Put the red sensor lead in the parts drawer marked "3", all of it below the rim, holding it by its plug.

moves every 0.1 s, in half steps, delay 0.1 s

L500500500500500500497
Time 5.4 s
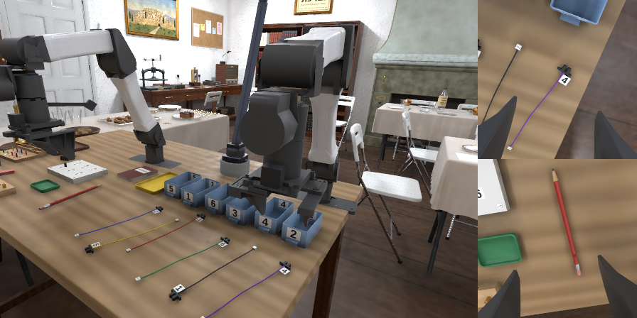C518 R391560426502600503590500457075 L525561362501600503590500456075

L492502500
L478504500498502502493
L452508500494504504500
L422514500490508506490
L398518504488510506500
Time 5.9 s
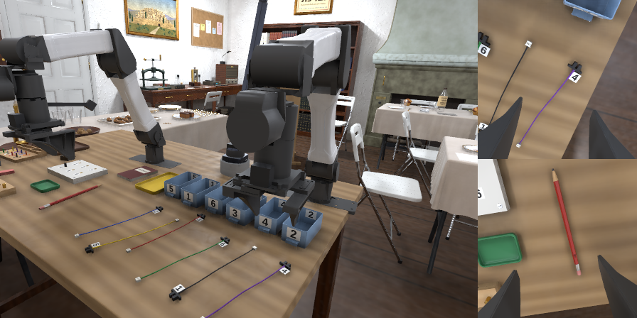C518 R391560426502600503590500457075 L518562362499600500589501455056

L386522510488512508491
L384522510488512508500
L384522506486512508491
L384522504486510508500
L382522508486510508492
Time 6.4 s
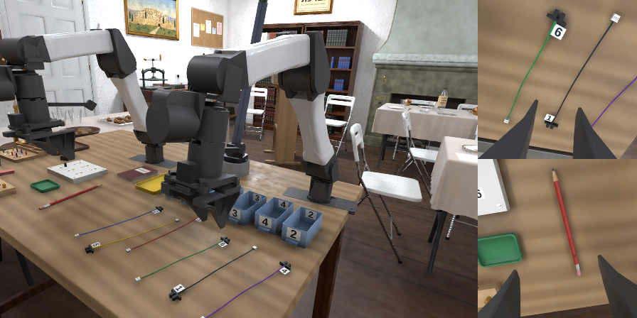C518 R391560426502600503590500457075 L491567364492599489584501446037

L380522512486512508500
L380522514486512508496
L390528512488512508500
L394536510488510506500
L416536506492508504500
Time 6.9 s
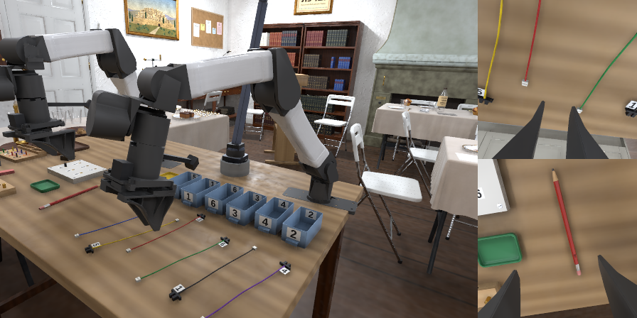C518 R391560426502600503590500457075 L462573367483596479578501438025

L442530502494506504500
L468520502
hold
hold
hold
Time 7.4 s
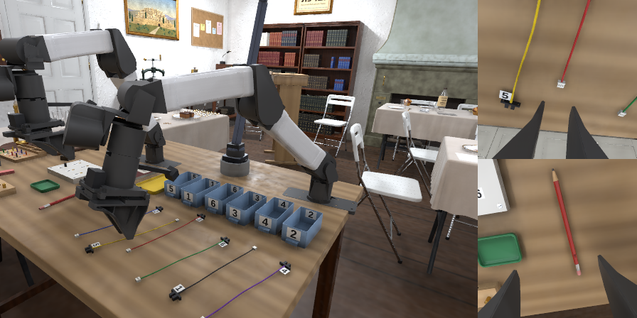C518 R391560426502600503590500457075 L452578367480595477576500435025

L500510500498500500497
L500518500498500500495
L504526500
L502526500
L498524502500500500500
L500520498
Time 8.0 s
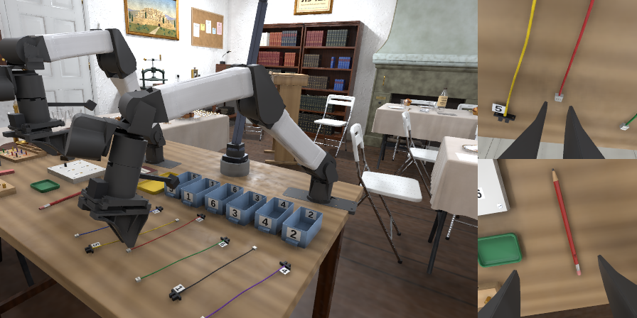C518 R391560426502600503590500457075 L452583368480595477576500435020

L498514500
L500514502
hold
hold
L502508502500500500497
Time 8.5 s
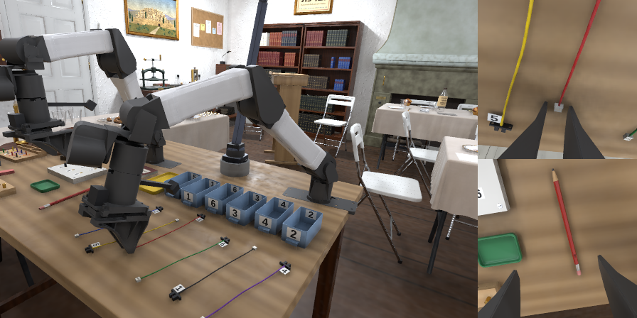C518 R391560426502600503590500457075 L452585367480595476576500435020

hold
L502510498500500498497
L502510500
L502508500502500498497
hold
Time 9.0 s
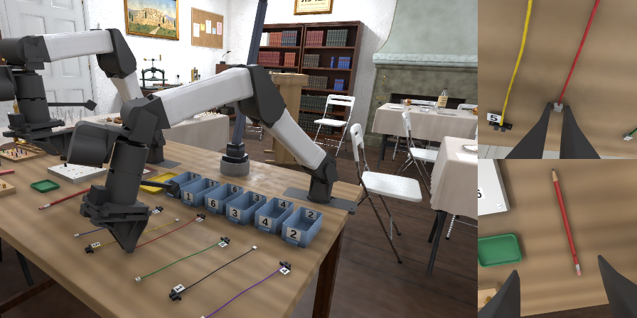C518 R391560426502600503590500457075 L452585367480595476576500435011

L500508502500500498497
hold
L502508500500500500497
hold
L504504502
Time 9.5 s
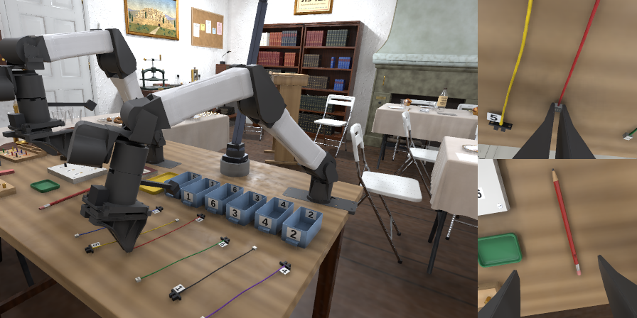C518 R391560426502600503590500457075 L452585367479595476576500435007

L504492504
L504470508500498500500
L508440510500498502500
L510410514498498506500
L516390520496498508500
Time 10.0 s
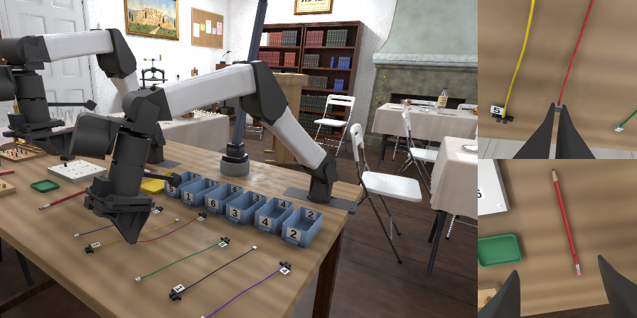C518 R391560426502600503590500457075 L454579369480595476577500436007

L524386530496496508500
L530392540498496508500
L540404550498498506500
L550412560500498504500
L556424566500498504500
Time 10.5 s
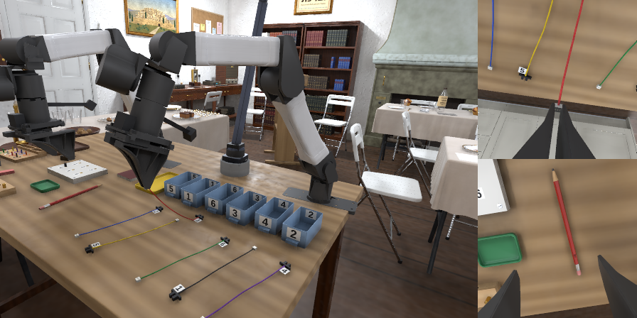C518 R391560426502600503590500457075 L461554377475593473578504438007

L554436564500496504500
L554450562500496502500
L550458558498498502500
L548466554498498502500
L544468550498498504500
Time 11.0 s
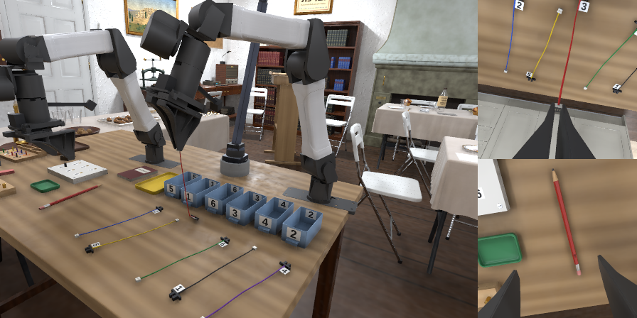C518 R391560426502600503590500457075 L474540392472592472579506439007

L542464544
L542458536500498502500
L540452526500496502500
L540446516498496504500
L542448510
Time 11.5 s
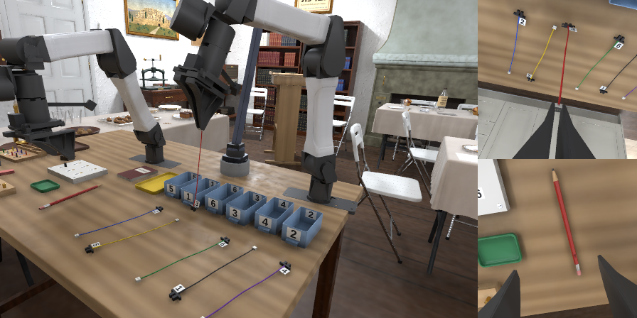C518 R391560426502600503590500457075 L484531400470591471581508441007

L546460508498500504500
L550474502498498504500
L554486500
L554494502500498502500
L552500502500498502500
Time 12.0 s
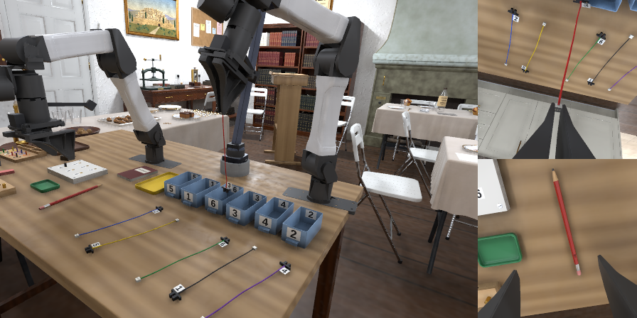C518 R391560426502600503590500457075 L494523401468590470581509442007

L544500502
L536500502500500502500
L526500500
L520502500500498502500
L512500500
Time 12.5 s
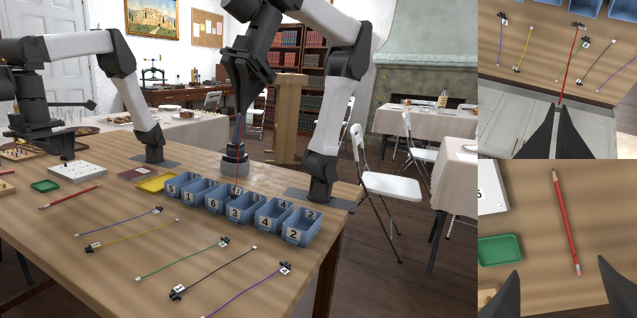C518 R391560426502600503590500457075 L504523401467589469581511443007

L506500500
hold
hold
hold
hold
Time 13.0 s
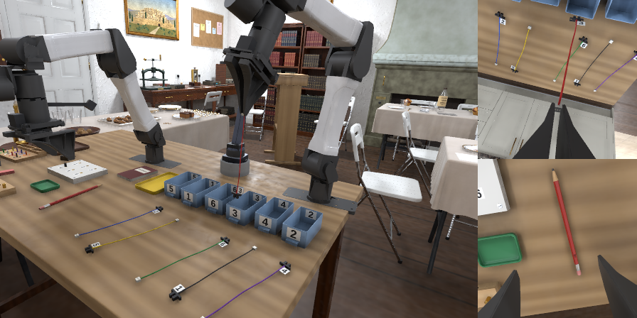C518 R391560426502600503590500457075 L505523401467589469582511443007

hold
hold
hold
hold
hold
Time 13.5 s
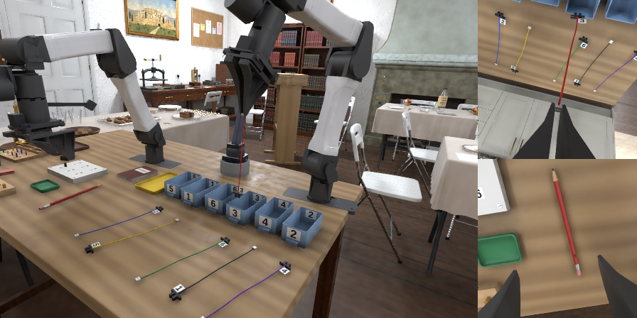C518 R391560426502600503590500457075 L505523401467589469582511443007

hold
hold
hold
hold
hold
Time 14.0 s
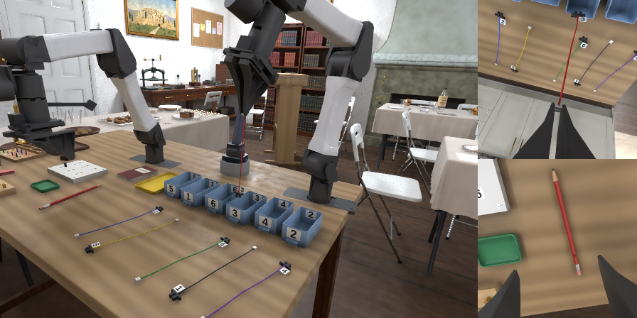C518 R391560426502600503590500457075 L505523401467589469582511443007

hold
hold
hold
L502506500502500498500
L502516500504500496500
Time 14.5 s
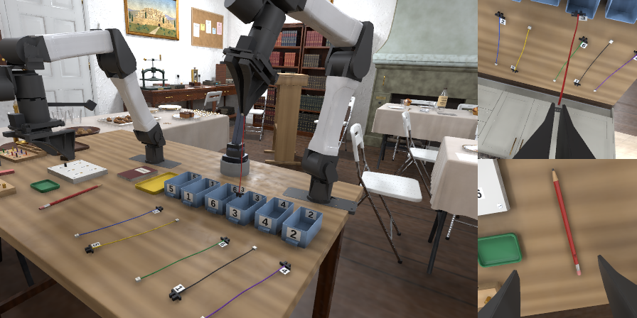C518 R391560426502600503590500457075 L505524401467589469582511443007

L502534502506502490500
L500548502510502484500
L502554500512500480500
L504554502514500480500
L508550508512500482500
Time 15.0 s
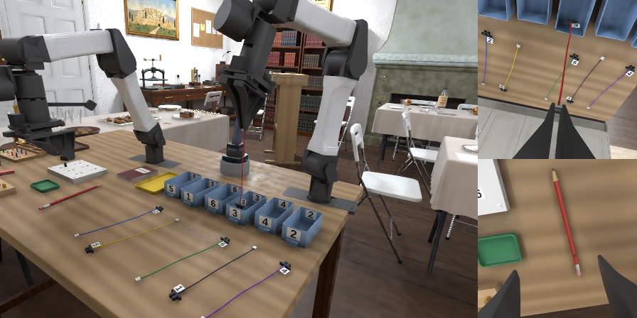C518 R391560426502600503590500457075 L506533402477594476582505443007

L512546518510500484500
L522542530508500488500
L528538542506500492500
L530534548
L530532546500500498500
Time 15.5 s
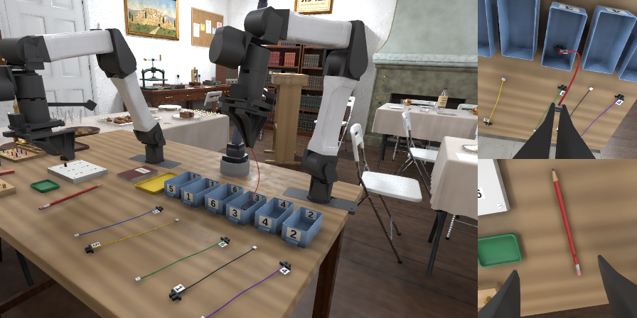C518 R391560426502600503590500457075 L511543408488598482583500444007

L528534542
L526536536
L520530528
L512520518
L504510510
